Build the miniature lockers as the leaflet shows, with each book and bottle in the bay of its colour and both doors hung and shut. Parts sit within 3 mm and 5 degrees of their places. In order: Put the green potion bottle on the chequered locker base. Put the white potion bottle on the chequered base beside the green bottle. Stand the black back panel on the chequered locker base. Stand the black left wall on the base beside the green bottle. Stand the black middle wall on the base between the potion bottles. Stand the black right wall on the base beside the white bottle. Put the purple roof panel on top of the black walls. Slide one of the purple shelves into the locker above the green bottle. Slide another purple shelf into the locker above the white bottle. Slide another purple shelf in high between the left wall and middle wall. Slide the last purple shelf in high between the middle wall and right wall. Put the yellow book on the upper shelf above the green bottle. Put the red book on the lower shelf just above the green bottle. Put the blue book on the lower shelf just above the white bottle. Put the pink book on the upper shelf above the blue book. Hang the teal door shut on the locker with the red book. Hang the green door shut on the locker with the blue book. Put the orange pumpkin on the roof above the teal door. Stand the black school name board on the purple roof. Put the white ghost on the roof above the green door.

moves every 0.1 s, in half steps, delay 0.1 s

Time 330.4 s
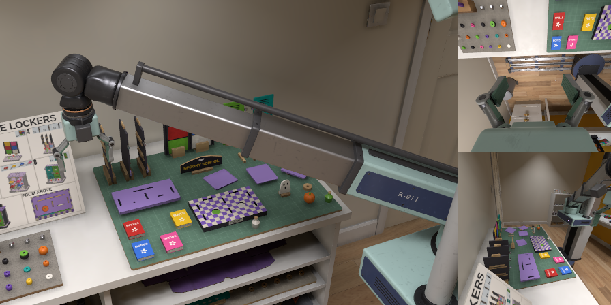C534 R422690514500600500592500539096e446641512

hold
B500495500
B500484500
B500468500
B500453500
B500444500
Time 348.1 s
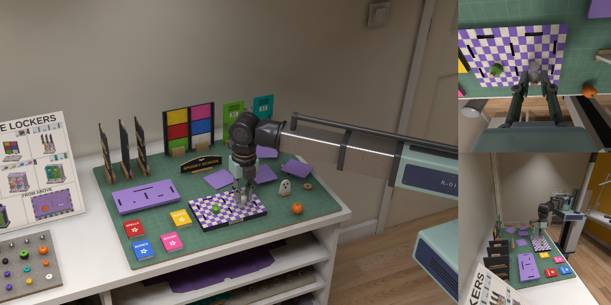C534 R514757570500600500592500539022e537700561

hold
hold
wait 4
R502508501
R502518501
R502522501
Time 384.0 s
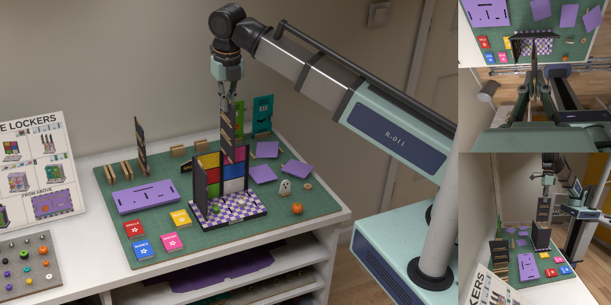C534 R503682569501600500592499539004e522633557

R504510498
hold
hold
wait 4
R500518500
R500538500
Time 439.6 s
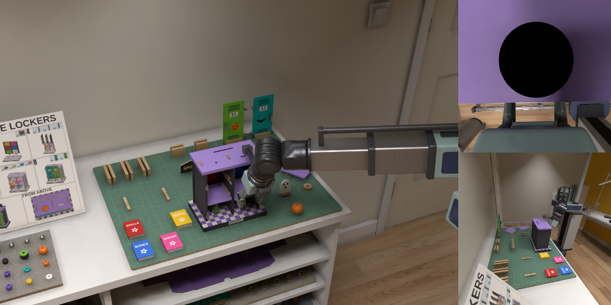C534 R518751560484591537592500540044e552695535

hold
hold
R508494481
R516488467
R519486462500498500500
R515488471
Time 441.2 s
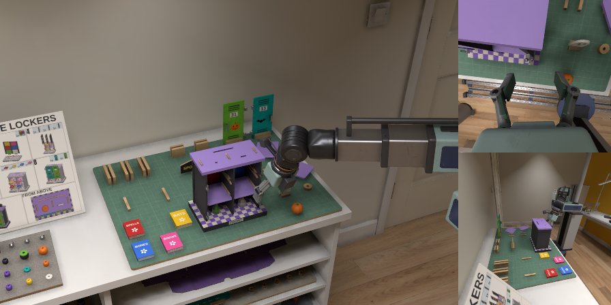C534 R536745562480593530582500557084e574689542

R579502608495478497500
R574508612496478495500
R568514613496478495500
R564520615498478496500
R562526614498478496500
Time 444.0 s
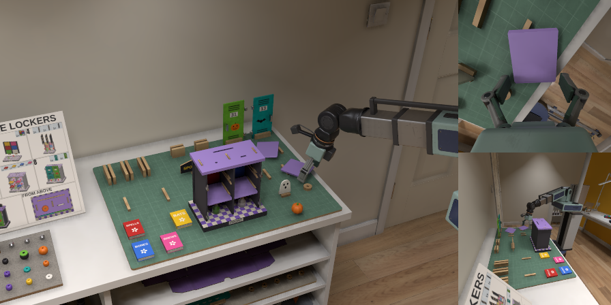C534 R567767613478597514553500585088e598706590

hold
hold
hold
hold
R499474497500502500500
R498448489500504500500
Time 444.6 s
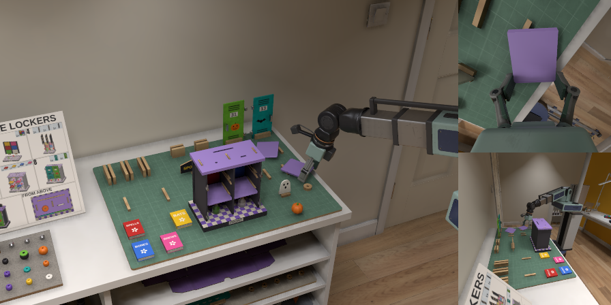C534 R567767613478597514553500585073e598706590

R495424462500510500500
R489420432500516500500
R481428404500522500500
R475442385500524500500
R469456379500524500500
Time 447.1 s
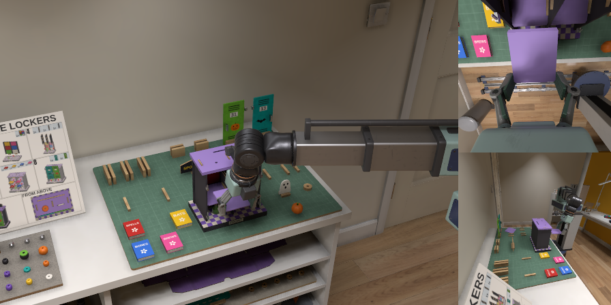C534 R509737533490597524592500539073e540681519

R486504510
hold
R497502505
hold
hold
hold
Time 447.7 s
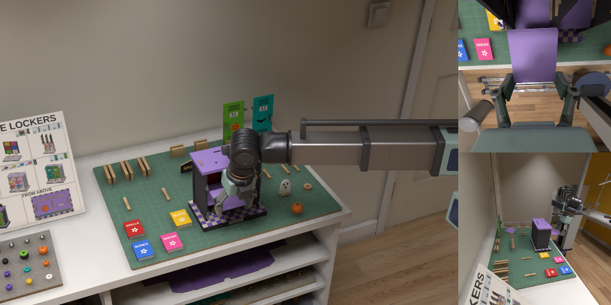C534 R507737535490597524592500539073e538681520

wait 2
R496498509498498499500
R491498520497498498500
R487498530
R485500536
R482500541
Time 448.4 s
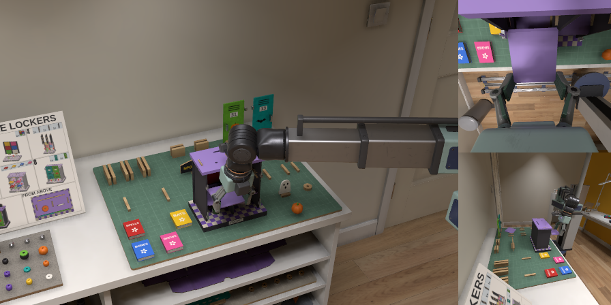C534 R505737538491597522592500540073e536681523

R480500547
R479500548
R480500547
R486500531
hold
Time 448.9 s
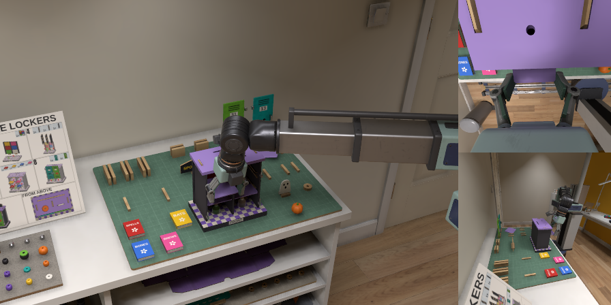C534 R501737549491597522592500540073e531681533

hold
hold
R502500501500500500511
hold
hold
R500500500
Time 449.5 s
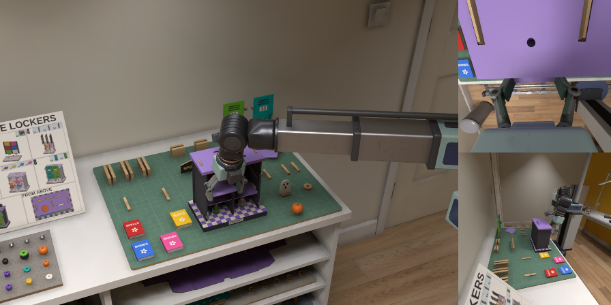C534 R501737549491597522592500540079e531681534

hold
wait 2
R505500489
R509498480502500501500
R512498472
R512498472503500502500
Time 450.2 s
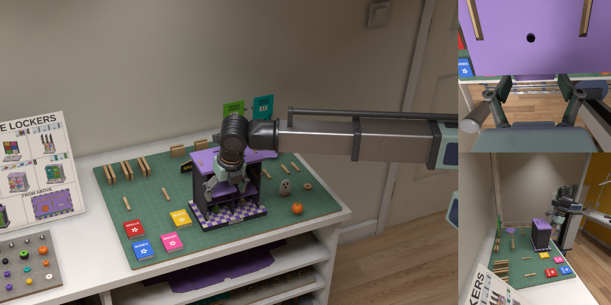C534 R502737548491597522592500540084e532681532

hold
R505500489
hold
R500500500500502500460
hold
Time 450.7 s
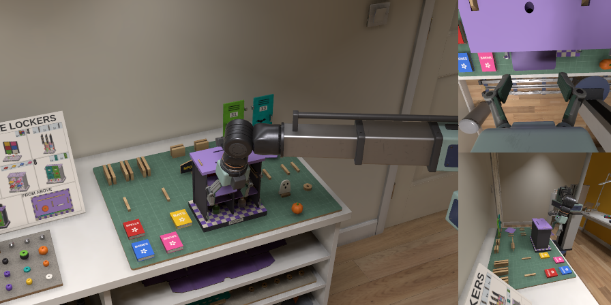C534 R503737544490597524592500540084e534681528

hold
hold
hold
hold
R499500502
R495500511
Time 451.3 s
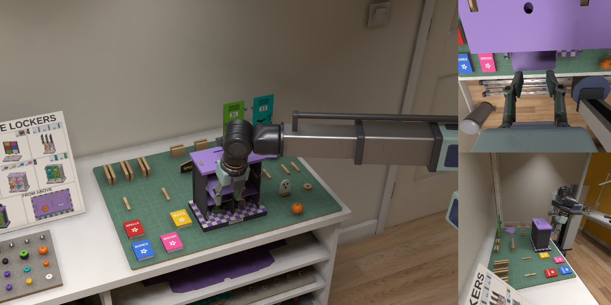C534 R503737544490597524592500539044e534681528

R491500520
R487498530
R484498533
R486498531
R487500530
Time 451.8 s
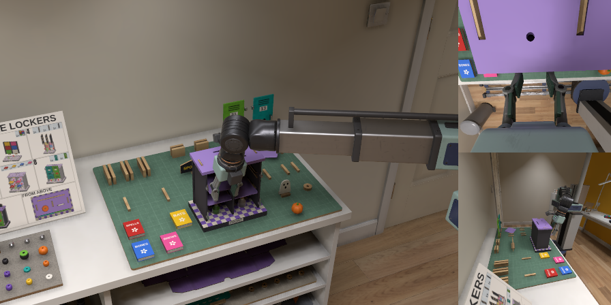C534 R501737550490597524592500539044e531681533

R492500522
hold
hold
hold
R509494480
R516488463
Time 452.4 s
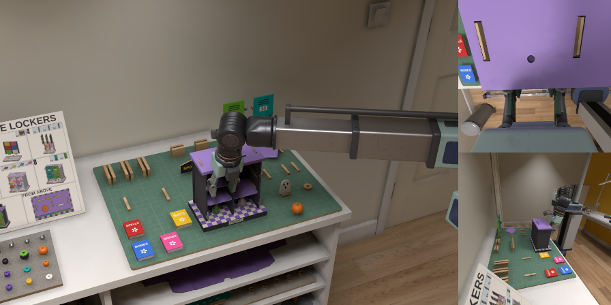C534 R500737553490597524592500539044e530681536

R522484454
R521484463500502500500
R516488477498502499500
R517486485498504499500
R529476493498506496500
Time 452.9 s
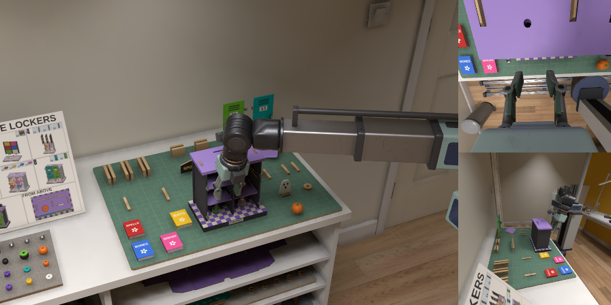C534 R503734545490597524592500538044e534678529

R546462500498510496500
R567444519496514495500
R582434540496518495540
R586432562495520494540
R583436577495520494540
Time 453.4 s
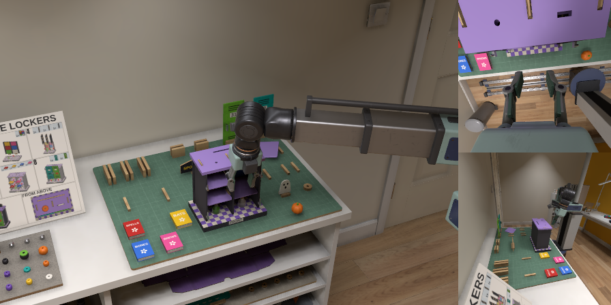C534 R514725547494597523595498531044e542670531

R574446593495520494540
R565458606495520494540
R556474616495520494540
R547488622495520494529
R537504625495518494500
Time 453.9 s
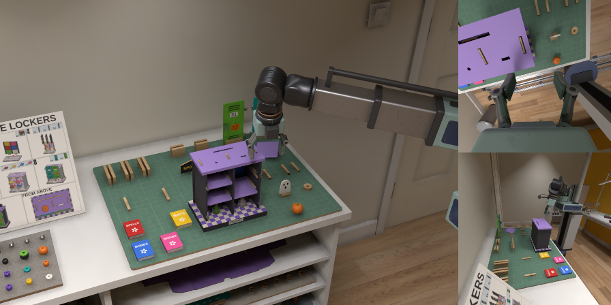C534 R530714567501598518599495517081e553660550

R529516627496516495500
R522530627496516495500
R514538627496514495500
R510546626496514495500
R507550624498512496500
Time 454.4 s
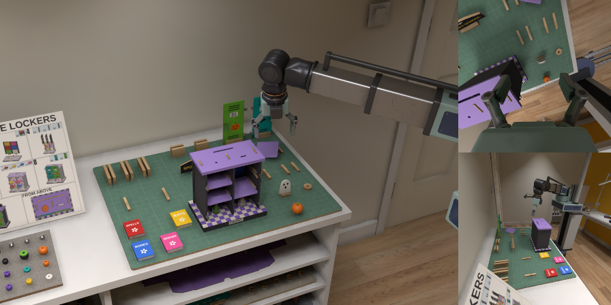C534 R536718594507599514600492504088e555663576

R505558620498512496500
R501562618498510499500
R499566614497510498500
R497570613497510498500
R495576609497510498500
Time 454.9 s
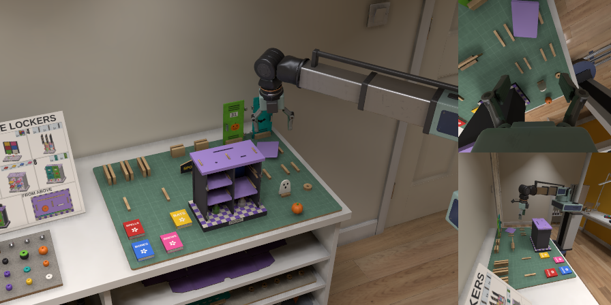C534 R537731622511599510599489495088e552676606

R495582606498508499500
R496588597498508499500
R496590587498508499500
R496584565498508499500
R496572544498506499500
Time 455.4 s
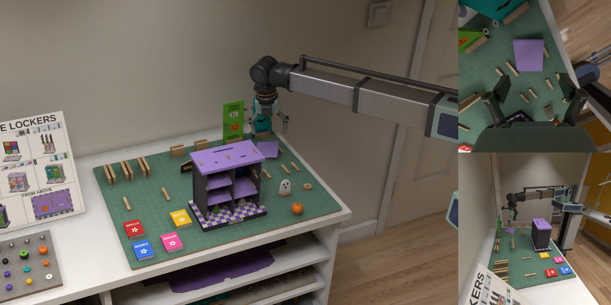C534 R537750643513599507599488489088e549693626

R498546520
R500522507500502500500
hold
R500500500
hold
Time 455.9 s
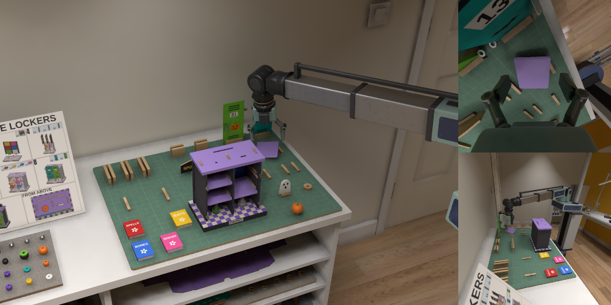C534 R536757647513599506598487487088e548698629

hold
hold
R500522500499500497500
R500542500
R500552500499502497500
R500542500
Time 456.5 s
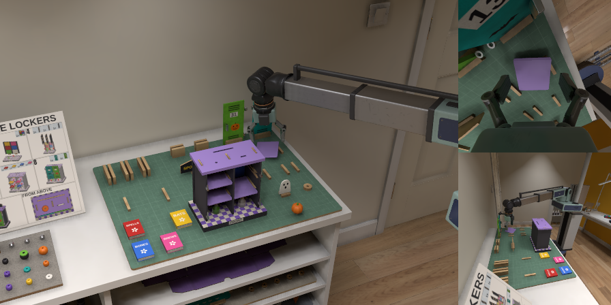C534 R536762648514599506598486487088e548703629

R500524500
hold
hold
R500500500500500500476
hold
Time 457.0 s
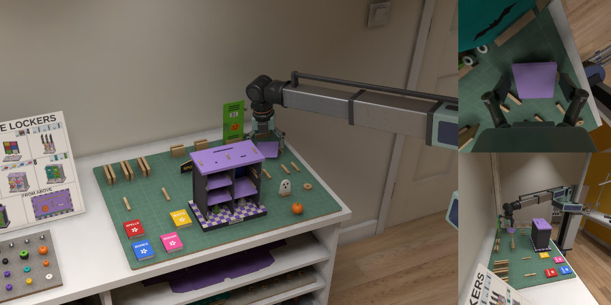C534 R536766648515599506598486486088e547706629

hold
hold
hold
hold
R501474496499494502500
R503448485498488503500
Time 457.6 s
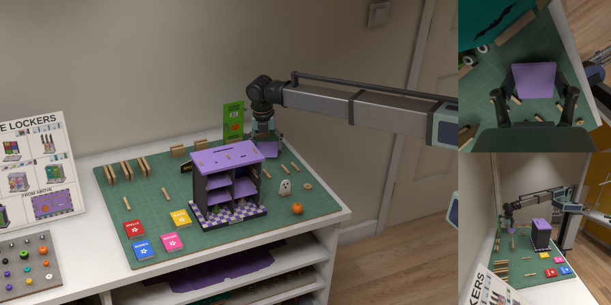C534 R536765647515599506598486487073e547705629

R504434452495474507500
R502442416495460511500
R490470388493450514500
R477500379493448514500
R468534385491450513500
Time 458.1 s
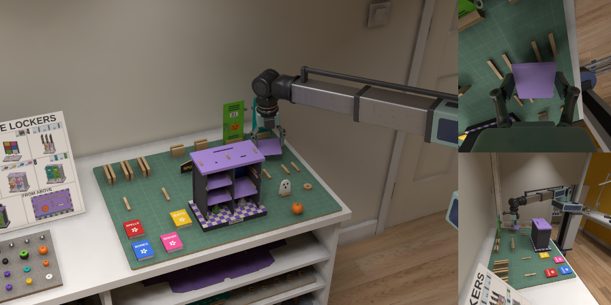C534 R535756631505600505599494515073e552696614

R465554400490456510500
R474556429493468507500
R484546457494480505500
R495534482
R500528493
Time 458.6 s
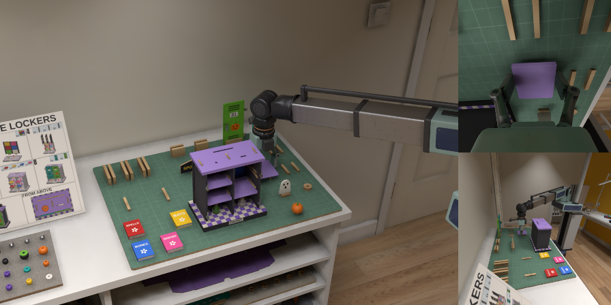C534 R530766616499600500593500537073e551705603

R499516497
hold
hold
hold
R498510499500500500511
hold
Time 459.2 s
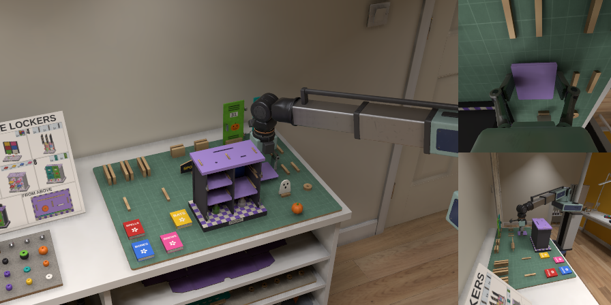C534 R530767616499600500593501537073e551706603

R500510500
hold
hold
R500500500
hold
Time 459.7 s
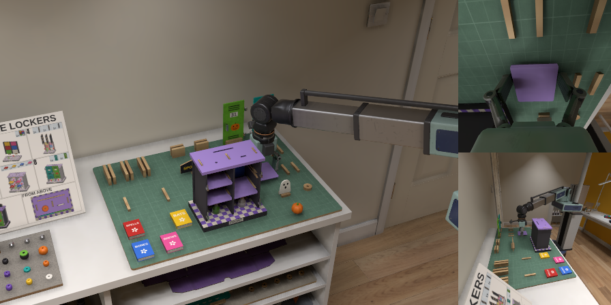C534 R530768616499600500593501538084e551707603

hold
R505498486508500503500
R512496472517500507500
R518494459525500510500
R521494456528500512500
R520496458528500512500
R517496461525500510500
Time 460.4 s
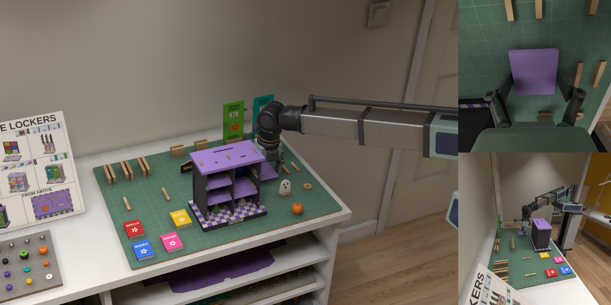C534 R533767609494599514593501538084e559706587

R511496474517500507500
hold
hold
R500500500500500500480
hold
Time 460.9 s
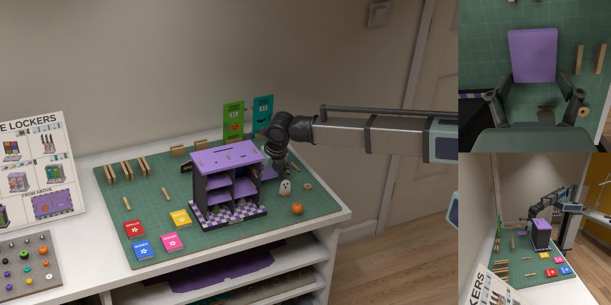C534 R535767605490597524593501538084e562707580

hold
hold
hold
hold
R501474496
R505448486
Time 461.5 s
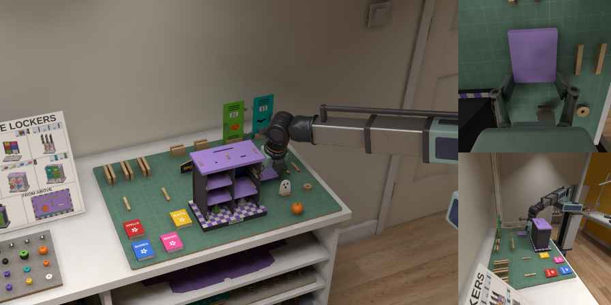C534 R535767605490597524593501538073e562707580

R518426456
R530422426
R536430399
R539442384
R537452377
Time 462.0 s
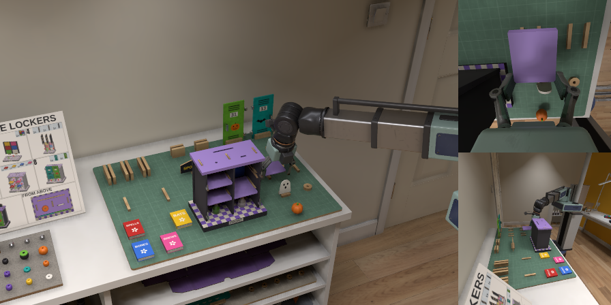C534 R539752592490597524593501538073e567695571

R532458374
R524460371500498500500
R517460370
R504460371
R488462373
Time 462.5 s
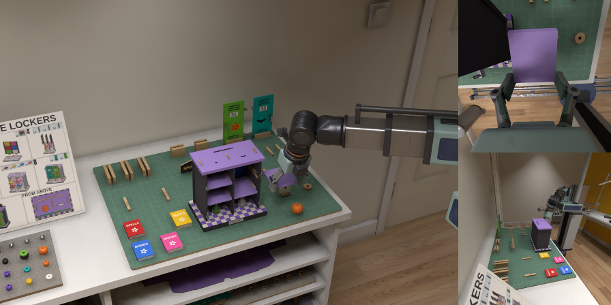C534 R545743564489596524592500538073e574686547

R461464381498498499500
R438468396
R425480429
R425490460
R441500486
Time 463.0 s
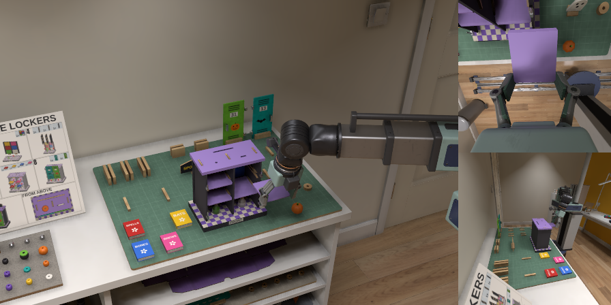C534 R533736542490597524592500539073e563680526

R462502498
R476504503
R484504506
R484504506
R485504507
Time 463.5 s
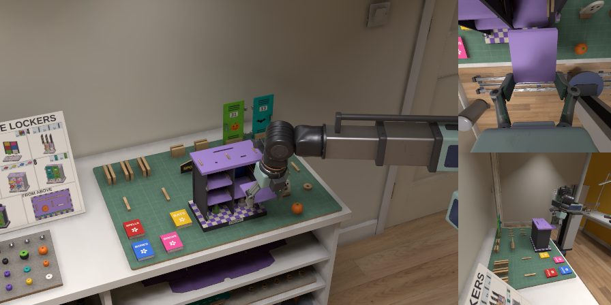C534 R527736542490597524592500539073e558680526

R489504505
R495502504
hold
hold
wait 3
R496500509
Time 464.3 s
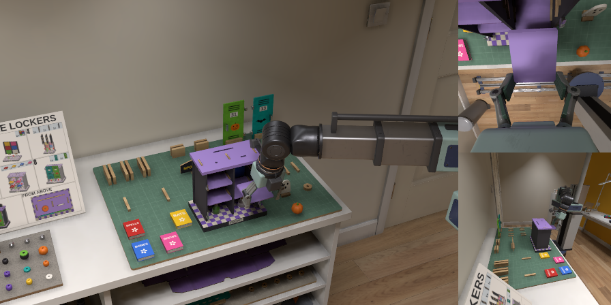C534 R525737543490597524592500539073e556681527

R492500522
R488500531
R485500536
R482500541
R478500546
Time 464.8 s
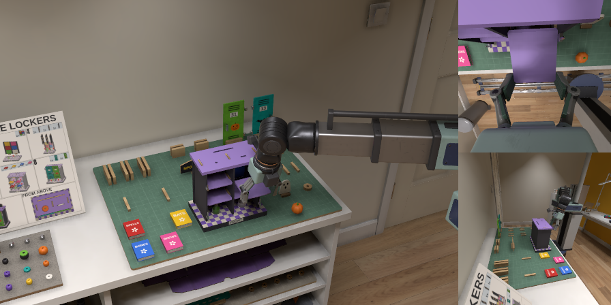C534 R523737548490597524592500539073e554681531

R479500548
R479500544
R486500531
hold
hold
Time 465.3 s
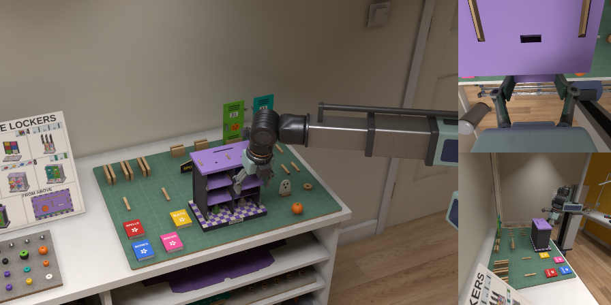C534 R519737557490597523592500539073e550681539

hold
R500500500500500500511
hold
hold
hold
hold
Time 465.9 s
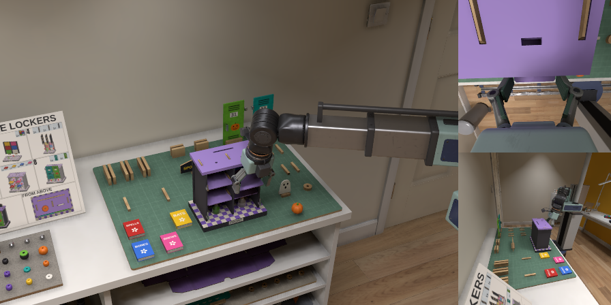C534 R519737557490597524592500539084e550681539

hold
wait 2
R505500489
R509498480
R515498471
R514498473
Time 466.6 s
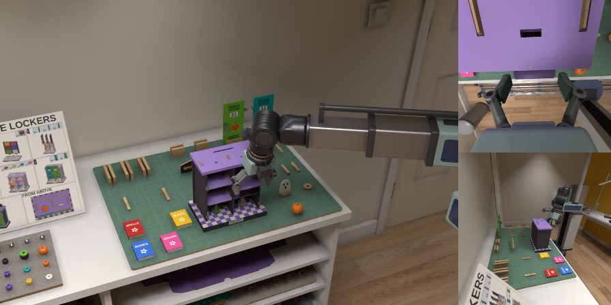C534 R520737554490597524592500539084e551681537

R510500482
R504500491
hold
R500500500500500500460
hold
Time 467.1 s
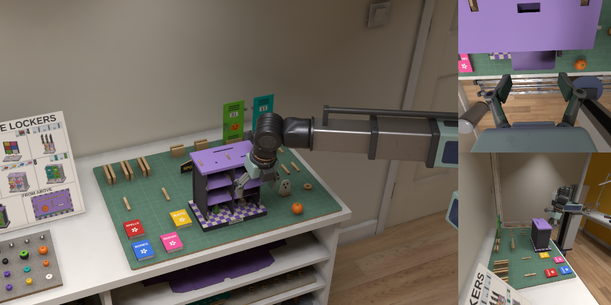C534 R522737552490597524592500539083e552681535

hold
hold
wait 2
R499500502
R495500511
R490498522
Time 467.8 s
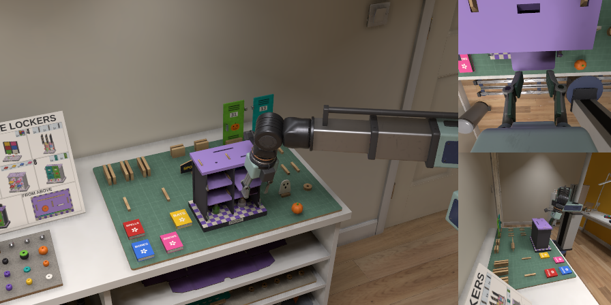C534 R521737552490597524592500539044e552681535

R487498530
R484498533
R486500531
R487500530
R491500520
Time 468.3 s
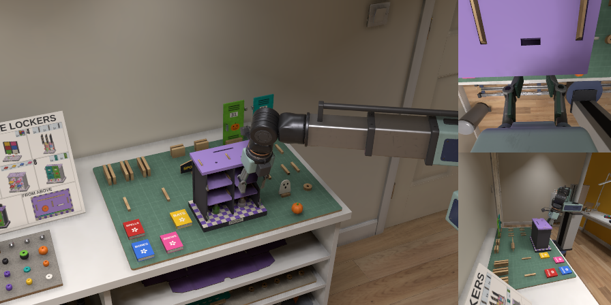C534 R519736558490597524592500539044e549681540

hold
hold
hold
R507494483
R516490467
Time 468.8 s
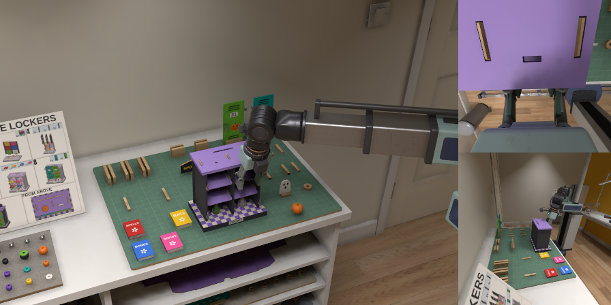C534 R518736560490597524592500539044e548681542

R517488461
R513492470
R505496479
R498500482
R491500474
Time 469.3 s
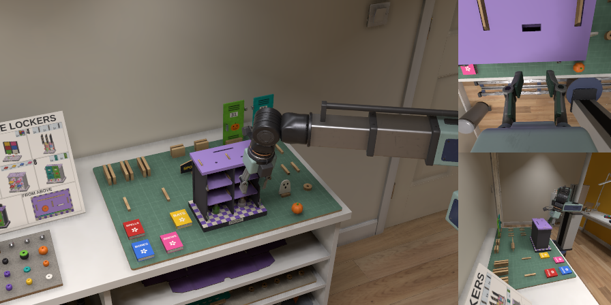C534 R520735554490597524592500539044e551679537

R480502466500500500508
R454506451
R428510438500498500500
R402516437
R389520445
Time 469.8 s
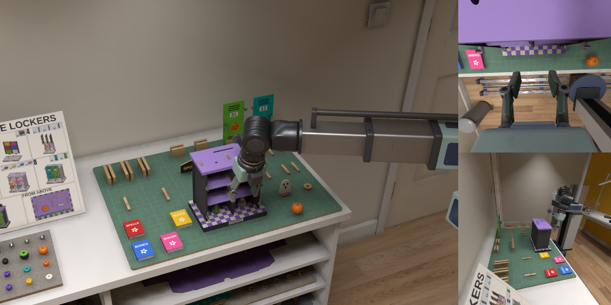C534 R512736545490597524592500540052e544680530

R382526460
R382532474
R382542494500498500500
R388550515
R403562538
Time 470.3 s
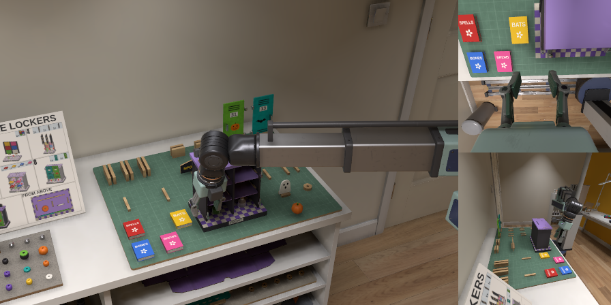C534 R484744539490597524591500541052e515687524

R424570554
R454568556
R476558545
R493536527
R498516513
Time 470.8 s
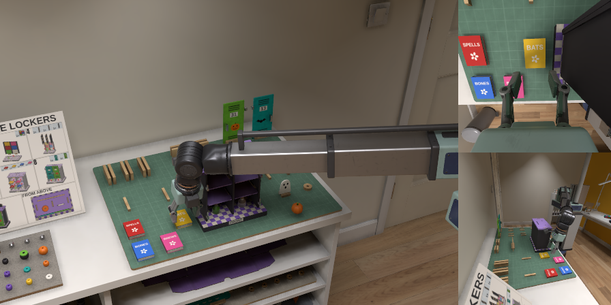C534 R474756548490597524591500541052e504697532

hold
hold
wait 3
R500522500
R500542500
R500552500501500503500
